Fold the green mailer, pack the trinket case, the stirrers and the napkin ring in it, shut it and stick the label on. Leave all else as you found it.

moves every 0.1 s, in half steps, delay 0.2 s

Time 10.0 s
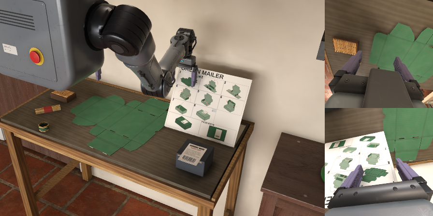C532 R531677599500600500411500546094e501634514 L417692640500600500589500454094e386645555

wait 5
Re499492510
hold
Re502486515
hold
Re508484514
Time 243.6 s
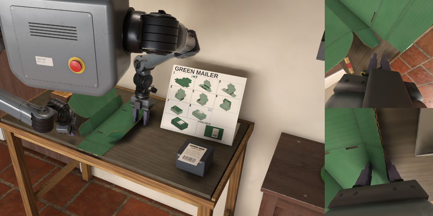C532 R483726589494599491590501455044e528613553 L411716554503585553492553416015e336647526

L499500498
hold
hold
R499500503
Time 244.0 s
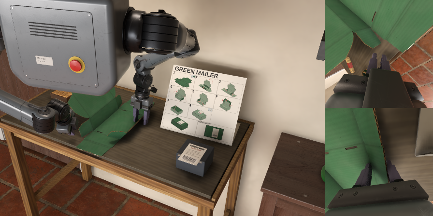C532 R483726590494599491590501456044e527613553 L411715554503584554492554416015e337647526

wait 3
R500500500500500500460
R500500500500500500460
R500500500500500500460
R500500500500500500460
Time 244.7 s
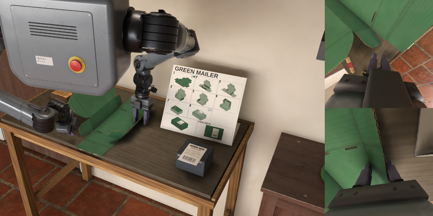C532 R483726590494599491590501456044e527613553 L411715554503584554492554416015e337647526

hold
hold
hold
hold
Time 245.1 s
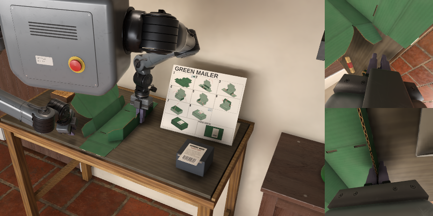C532 R482725590494599492590502456007e527612553 L411715554503584554492554416015e336647526

R500504493 L497500499500502500500
R495504487497504499500 L488500500500504500500e477486497
R482504473497508499500 L472500500500508500500e456470491
R468504456497514499500 L452500497500514500500e432444498
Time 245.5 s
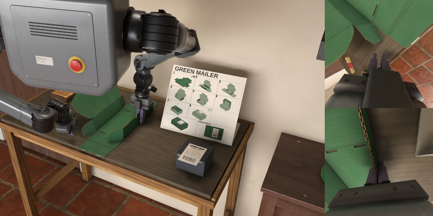C532 R483725590494599492589502455007e528612553 L410715554504584554491554416015e336646526

R458504446498518501500 L439500498500520500500
R453504442498520501500 L435500498500522500500
R454504439497522499500 L436500500499522498500
R456504435497524499500 L438500501499524498500
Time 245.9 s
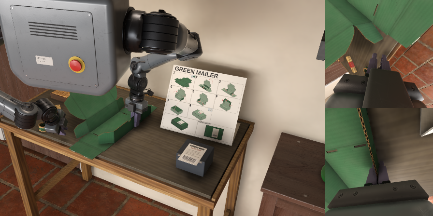C532 R475725581493599493584502445007e530614551 L399716554509584554481554418015e323635526

R456504435497524499500 L442500503500524500500
R460504433497524499500 L450500505500526500500
R463504431498526501500 L457500509500526500500
R467504429497528502500 L463500512500528500500
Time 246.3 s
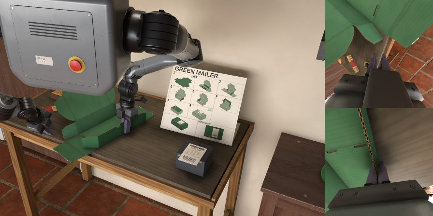C532 R466725568492600494572502431007e531619548 L386716555519584551467554423015e310617529

R474504427497530502500e505526481 L474500515499530498500
R482504425497532502500 L487500521500532500500
R490504423496536500500 L503500526500536500500
R499504422496540500500 L522500531498540501500
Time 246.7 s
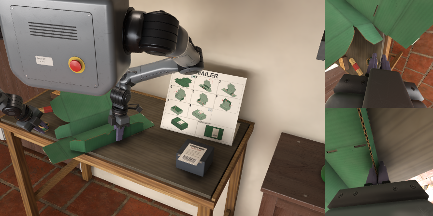C532 R459725553491600497555503417007e532625543 L379716558530584545451554432015e305603531

R507504427497542502500 L537500541498542501500
R514504436498542501500 L556500553500542500500
R514504448497544502500 L565500562500544500500
R511504464497544502500 L568498571499544498500
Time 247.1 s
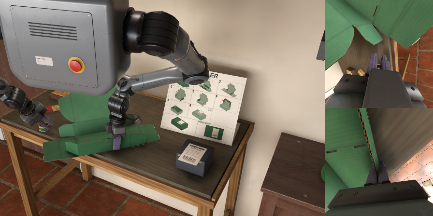C532 R459725537490599500528503404007e537631536 L385716566542584534433554450015e305599534

R502504480497542502500 L565498578500542500500
R491504496497540502500 L559500584498538501500e544536560
R480504509498538501500 L553500589498538501500
R470504524499538503500e474512503 L543500595500538500500
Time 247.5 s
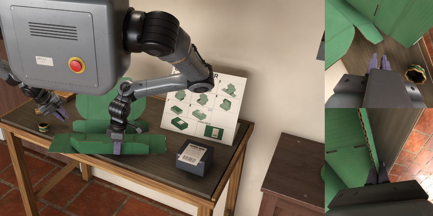C532 R461725531490600502496502400007e541636529 L400715582551584519420554474015e311607543

R462504533499536503500 L536500595500536500500
R454504540499534503500 L531500595500534500500
R454506540499532503500 L526500586500530500500
R462510533499524503500 L519500565499522503500
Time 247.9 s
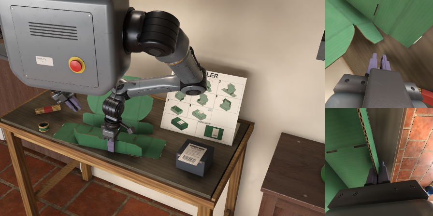C532 R454725537491600505469502405007e535639529 L409715603555584504416555497015e323613557

R473512522499514503500 L509502541499514503500
R484514509499508503500 L504502519
R492516502
hold
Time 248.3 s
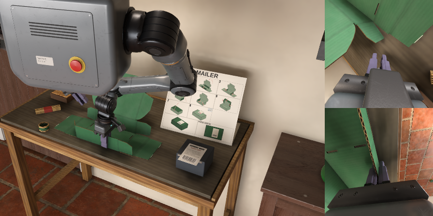C532 R447725543492600506455502411007e526641531 L413716616554584495416554509015e336616569

L496500500
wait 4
L495498499
hold
L495500499
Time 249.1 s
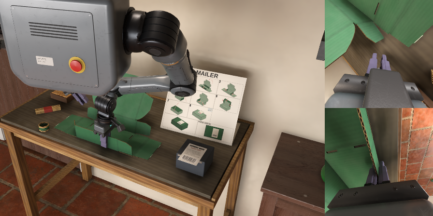C532 R447725543492599506455502411007e526641531 L413716616554584495416554509015e337616569

hold
hold
L502504503504508495486
L507510508511518491500
L511518512519530485500
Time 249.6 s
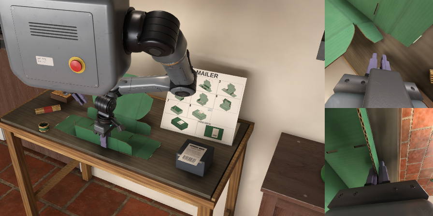C532 R447725543492599506455502411007e526641531 L412716616554584495416554509015e337616569

L519522517525540479500
L526524513527540478500
L532522503524532482500
L534516483515518489500
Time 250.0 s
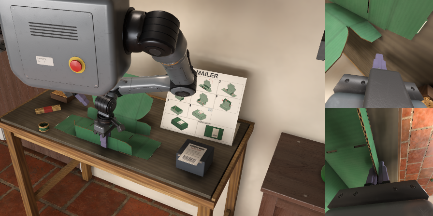C532 R447725543492599506455502411007e526641531 L416719619562578494428560534000e342618571

L533510469506508494500
L516506459
L496504452
L481502446499498503500
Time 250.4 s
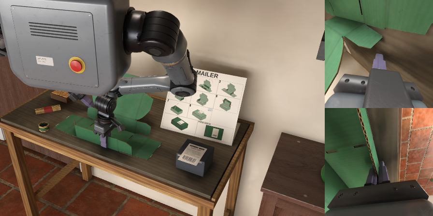C532 R447725543492599506455502411007e526641531 L424723616568573492441561552000e346622571

L476500447500496504500
L473500449500490509500
L473498449499484514500
L479496447499478519500
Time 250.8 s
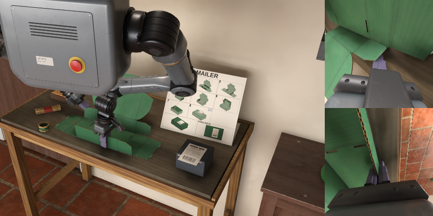C532 R447725543491599507455502411007e526641531 L421723605567574493439560552000e337621566

L487494445500476521500
R497516499 L501492444501474522500
L515492450503474521500
L528494456504474519500e509512500
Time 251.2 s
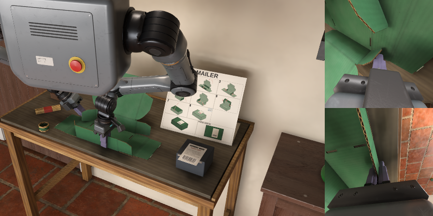C532 R447725543491599507455502411007e526641531 L418723594557582502425551541000e328619559

L536496463504474519500e524520509
L546498476503478514500
L550500487503486510500
L547502498501494506500
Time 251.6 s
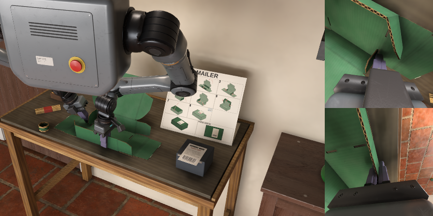C532 R447725543491599507455502411007e526641531 L423721584542589515411538525000e329621558

L542506508
L532506512
L522504510500500500500
L511502507
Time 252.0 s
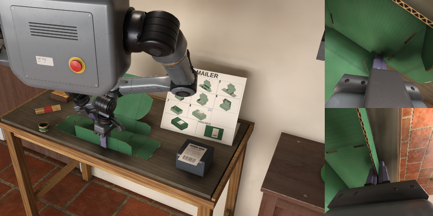C532 R447725543491599507455502411007e526641531 L434722583537591519408533520000e338627561

hold
L501502502
L495500499
L478498494
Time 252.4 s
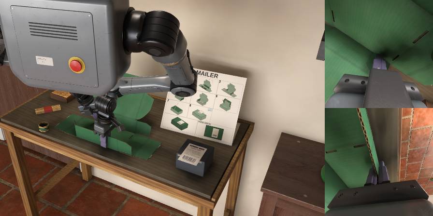C532 R447725543491599507454502411007e526641531 L437722585536591519408533519000e341628563

L459496489
L440496493499504498500
L428498499496506498500
L418504505495506503500
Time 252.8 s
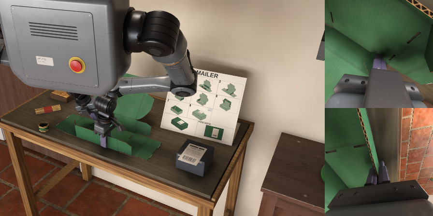C532 R447725543491599507454502411007e526641531 L433722583537591519408533520000e337627561

L412508511492504509500
L408508509488504516500
L409504501486506520500
L418500478482510522500
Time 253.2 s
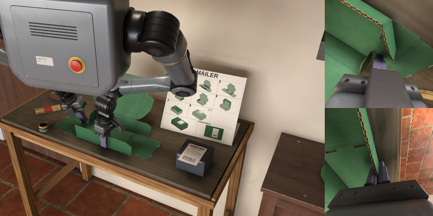C532 R447725543491599507454502411007e526641531 L416722584535593514408532522000e327619558

L433500455481512520500
L465504439484512516500
L495508434486510512500
L525508451491506508500e526516517
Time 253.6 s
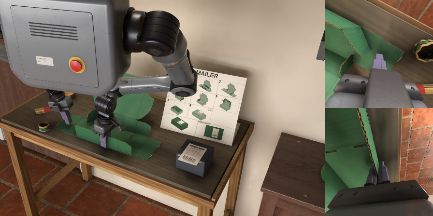C532 R447725543491599507454502411007e526641531 L399722580522598500406521525000e324614558

L544506480
L551502505
L550500515
L552500514
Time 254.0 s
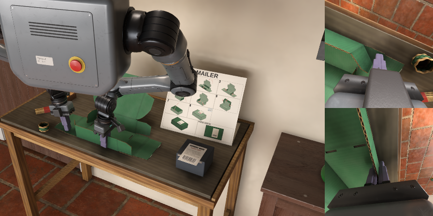C532 R447725543491599507454502411007e526641531 L403724570516598493406517528000e329617561

L552500502
L550500487
L547500478
L538500467
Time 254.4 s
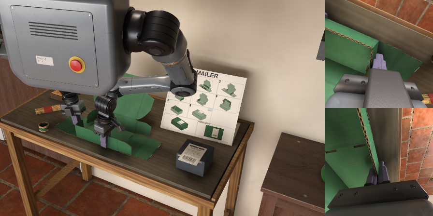C532 R447725543491599507454502411007e526641531 L414724572515598492406517528000e338622565

L527500459
L517500461
L511500466
L503500477
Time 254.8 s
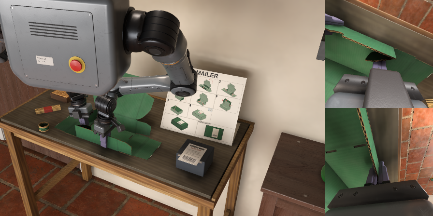C532 R447725543491599507454502411007e526641531 L423724566516599493406517528000e343626566

L500500488
hold
L497502499
L493502511
